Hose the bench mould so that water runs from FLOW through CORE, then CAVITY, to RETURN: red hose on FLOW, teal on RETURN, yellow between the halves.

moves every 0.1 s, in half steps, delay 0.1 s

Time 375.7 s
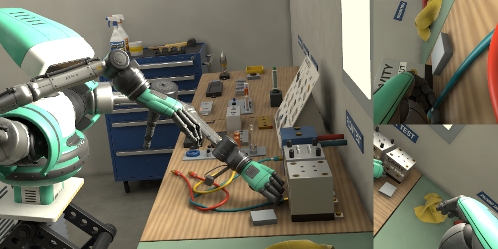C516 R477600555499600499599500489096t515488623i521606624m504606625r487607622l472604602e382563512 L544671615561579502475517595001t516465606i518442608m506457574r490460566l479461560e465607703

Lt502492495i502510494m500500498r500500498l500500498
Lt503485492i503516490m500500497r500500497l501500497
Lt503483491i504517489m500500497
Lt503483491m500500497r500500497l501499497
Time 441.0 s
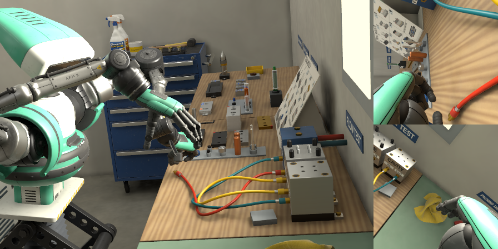C516 R477600555499600499599500489096t515488623i521606624m504606625r487607622l472604602e382563512 L474659685472581552412500452008t517469607i518436608m506457574r490460566l479461560e455582723

L494546506501500499500
L496540504501500499500e510516487
L496534501501500499500e510510487
L497526500
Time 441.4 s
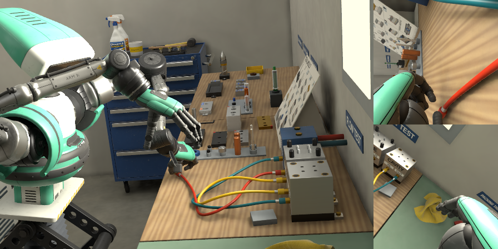C516 R477600555499600499599501489096t515488623i521606624m504606625r487607622l472604602e382563512 L473668686473580553412501452008t517469607i518436608m506457574r490460566l479461560e457586722

L499522501
L500518500
L500510500
hold
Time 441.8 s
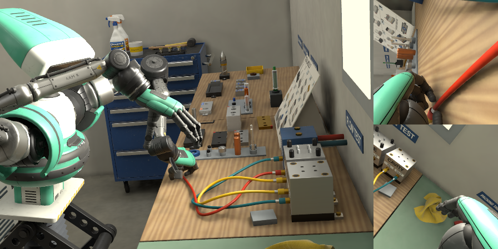C516 R477600555499600499599500489096t515488623i521606624m504606625r487607622l472604602e382564512 L473672686473580553412502452008t517469606i518436608m506456574r490460566l479461560e458589720

Lt501498500i500503500
L500502500t501496500i501505500
hold
Li501505500
Lt500498500i500505500
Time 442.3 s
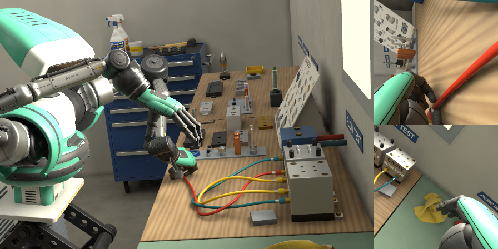C516 R477600555499600499599500489096t515488623i521606624m504606625r487607622l472604602e382564512 L473672686473580553412502452004t517467606i518438608m506457574r490460566l479461560e458589720

Li500505500
Lt500498500i500505500
Lt501499498i501503498r500500499
Lt502491494i502510494m500500497r500500497l500500498
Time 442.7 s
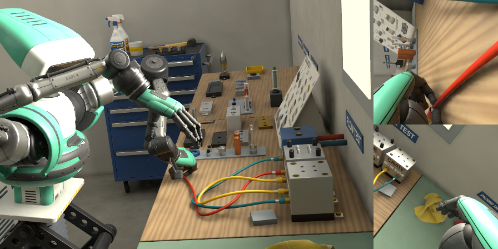C516 R477600555499600499599501489096t515488623i521606624m504606625r487607622l472604602e382564512 L473672686473580553412502452001t517465606i518442608m506456574r490460566l479461560e458589720

Lt502484490i503516490
Lt502483490i503517490m500500497r500500497l501500497
Lt502483491m500500497r500500497
Lm500500497r500500497l501499498
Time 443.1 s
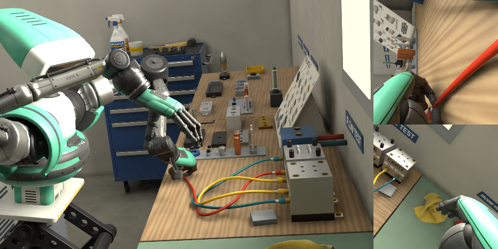C516 R477600555499600499599500489096t515488623i521606624m504606625r487607622l472604602e382564512 L473672686473580553412502452000t518464605i519444606m506456571r490460563l479461557e458589720

Lm500500497r500500497l500500498
Lm500500497r500500497l500500498
L500498500m500500497l500500498
L503478500500502500500m500500497r500499497l500499498
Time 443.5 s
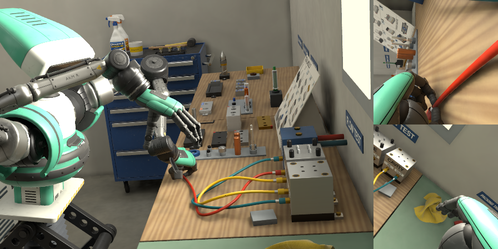C516 R477600555499600499599500489096t515488623i521606624m504606625r487607622l472604602e382564512 L473672686473581553412502452000t518463605i520444607m506456568r490460560l479460555e458589720

L510454499500508500500t502485491i502515491m500500497l500499498
L525432498500524500500t501489494i501511494m500500497r500499498l500499498
L541424496500542500500t501493496i501508496m500499498r500499498l500499498e468448528
L551426498500554500500e458448540
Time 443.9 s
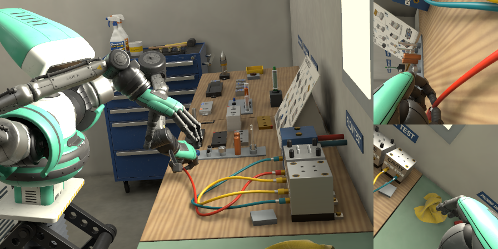C516 R477600555499600499599501489096t515488623i521606624m504606625r487607622l472604602e382564512 L476664685477581555409502459000t518463605i521444607m506456564r490459557l478459552e456584723

L554432501501560501500t500490495i498509495r499499499l500499499e450458549
L557446504500562503500t501488494i500511494r499498500
L561456502499562501500t501486493i501513492e440510570
L562472504499562501500t502484492i502515491r500499500e439546575
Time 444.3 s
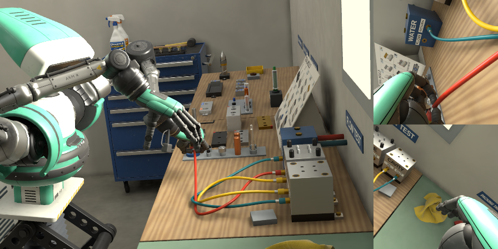C516 R477600555499600500599501489096t515488623i521606624m504606625r487607622l472604602e382563512 L488650685500580560400501499000t518464606i520445608m506455563r490458556l478458551e446576732

L562482507500562500500t502483490i503516489e438566574
L566490511500562500500t502482489i503517488
L569498511500562500500t503482489
L571502510499564499500
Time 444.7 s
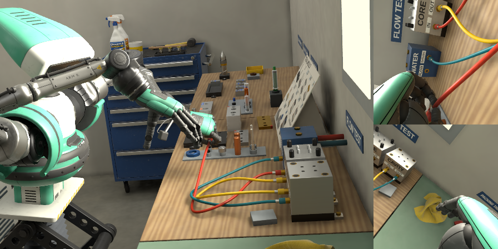C516 R477600555499600499599500489096t515488623i521606624m504606625r487607622l472604602e381563512 L502645686525580554409500542000t517463606i519445608m506455563r490457556l478458551e434585746

L568506510497564500500e461530526
L569508511499562501500e476522515
L568508512499562501500
L563506511499556501500
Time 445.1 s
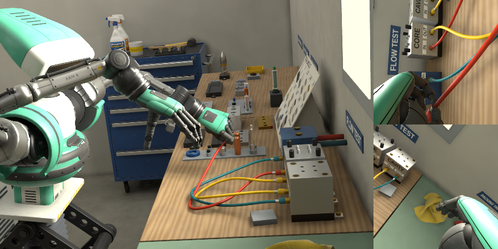C516 R477600555499600500599501489096t515488623i521606624m504606625r487607622l472604602e382564512 L517646687546580538436499577000t517463606i519445608m506455563r490457556l478458551e427590751

L556504509497550500500
L554502509497548500500
Re500498500 L554504509499546501500e531512484
L554502509500546500500e539528479
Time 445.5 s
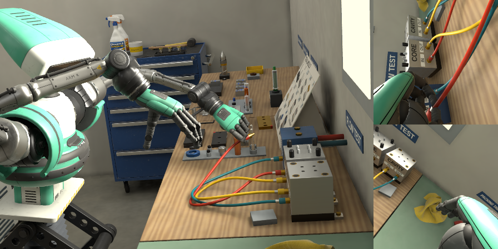C516 R477600555500600499599500489096t515488623i521606624m504606625r487607622l472604602e382564512 L529647688556581519469500595000t517463606i519445608m506455563r490457556l478458551e430590749

L548504506499544501500e543534475
L544504505497542500500e544528471
L534500503499534499500i503517489
L524500502500524497500t502484491i503515490
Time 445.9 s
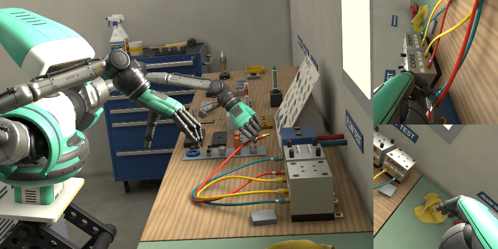C516 R477600555499600499599501489096t515488623i521606624m504606625r487607622l472604602e382564512 L539647689558581503495500600000t517463606i519445608m506455563r490457556l478458551e438595744

L511498500501514499500t502488494i502511493m500499499r500499499
L503500500500506500500t501492496i501509496
hold
hold
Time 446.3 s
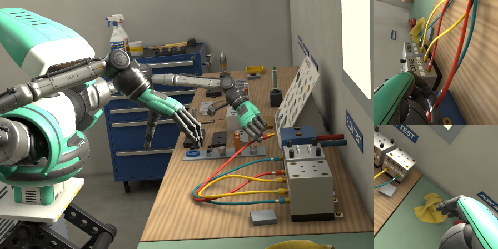C516 R477600555499600499599500489096t515488623i521606624m504606625r487607622l472604602e382564512 L543647689559581494511500599000t517464606i519445608m506455562r490457556l478458551e442597741

L500510503501506504500i502509495
L501522504501512510500
L503534503501516516500
L504542504501520518500
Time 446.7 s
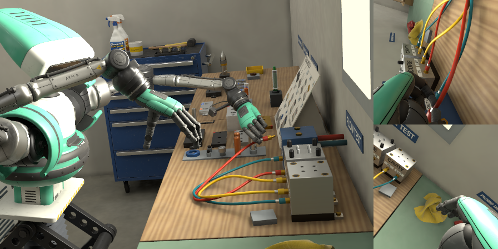C516 R477600555499600499599500489096t515488623i521606624m504606625r487607622l472604602e382564512 L543650690556583492515500599000t517464606i519445608m506454562r490456555l478458551e444598740

L504540504503520517500
L503534503503516514500
L508522500501510510500t501491495m500500501
L511514497500506506500
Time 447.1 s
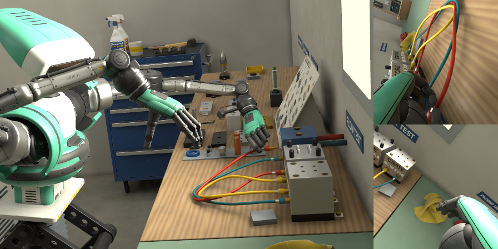C516 R477600555499600499599501489096t515488623i521606624m504606625r487607622l472604602e382564512 L544658690544589486527501596000t517464606i519445608m506454562r490456555l478458551e452602731

L509506497
L503502500501502501500
hold
hold
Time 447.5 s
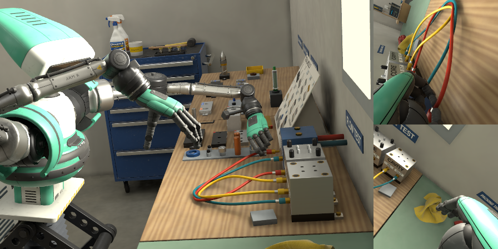C516 R477600555499600499599501489096t515488623i521606624m504606625r487607622l472604602e382564512 L545660690541590485530502595000t517464606i519445608m506454563r490456555l478458551e455603726

L501500499500498497500
L504500496
L506502494
L506502494
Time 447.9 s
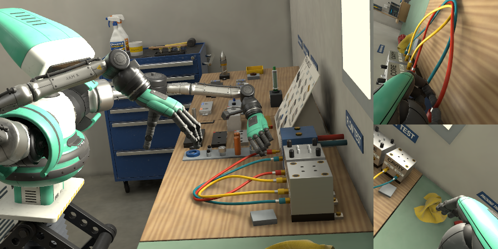C516 R477600555499600499599501489096t515488623i521606624m504606625r487607622l472604602e382564512 L546660690542589486530501596000t517464606i519445608m506454563r490456555l478458551e455603727

L507504496
L510502496
L511502497
L513498499
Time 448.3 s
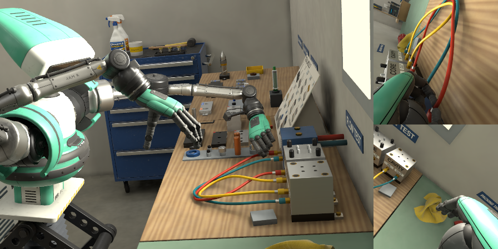C516 R477600555499600499599501489096t515488623i521606624m504606625r487607622l472604602e382564512 L547661688542590486529501596000t517464606i519445608m506454563r490456555l478458551e457604724

L516498502t501489495i501511494
L518498499t502487493i502512493
L523500498t501485492i501514491
L521502496t501484491i500515490
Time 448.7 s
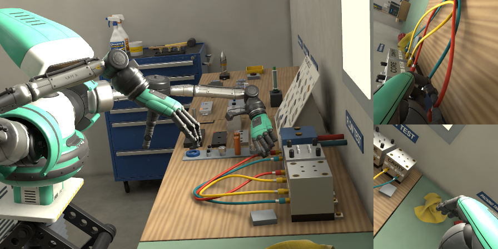C516 R476600555500600499599500489096t515488623i521606624m504606625r487607622l472604602e382564512 L549661689542589486529501596000t518464606i522445608m506454563r490456555l478458551e459605720

L524498499t502482490i503517489
L527498499t502482490i503518489
hold
hold
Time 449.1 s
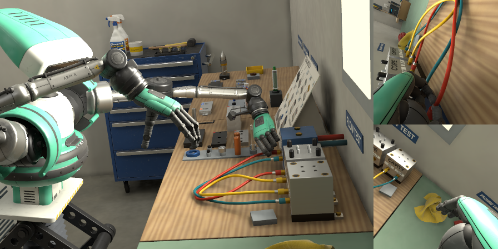C516 R476599555500600499599500489096t515488623i521606624m504606625r487607622l472604602e382564512 L552661689543589485530501595000t520463605i519444607m506454563r490456555l478458551e461606713

L507500499
L501498499
L494498497
L492498497
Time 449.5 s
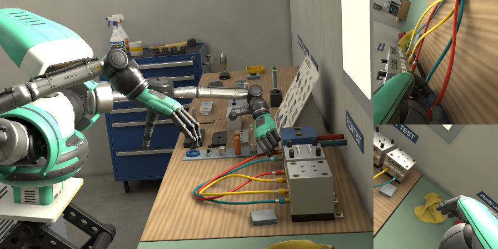C516 R476600555500600499599500489096t515488623i521606624m504606625r487607622l472604602e382564512 L552661689543589486530501595000t520463605i519444607m506454563r490456555l478458551e461606715

L492500497
hold
L494500497
hold
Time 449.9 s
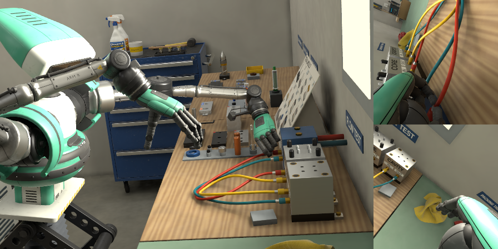C516 R477600555499600499599501489096t515488623i521606624m504606625r487607622l472604602e382564512 L551661688543589486529501596000t520463606i519444608m506454563r490456555l478458551e460605719

hold
L499500499
L501500499
Lt500487492i503512491m500500502r500502502l500501501
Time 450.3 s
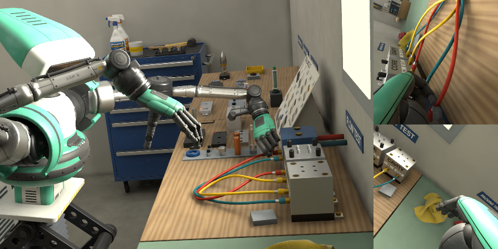C516 R477600555499600499599501489096t515488623i521606624m504606625r487607622l472604602e382564512 L551661688542589486529501596000t520463606i519444608m506454563r490456555l478458551e460605718

L500500500t498498499i500501497m500502507r500504504l501502505
Lt497505500i499493499m500501507r500501506l501501506
Lt497507501i499492500r500501508l501502507
Lt497507501i499493500m500500502
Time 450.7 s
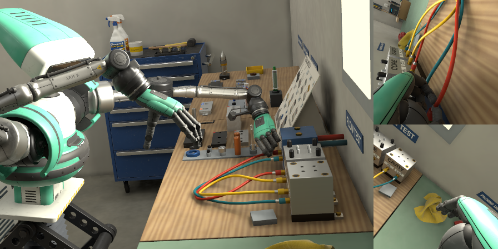C516 R477600555499600499599501489096t515488623i521606624m504606625r487607622l472604602e382564512 L551661688542589486530501596002t518465606i518440607m506456569r490459560l479460555e460606717

Lt499504500i499497500m500500502r500501504
Lt500501500m500500502l500500501
Lt501499500i500501500m500500502r500500501
Lm500500502
Lm500500502
Lm500500502
hold
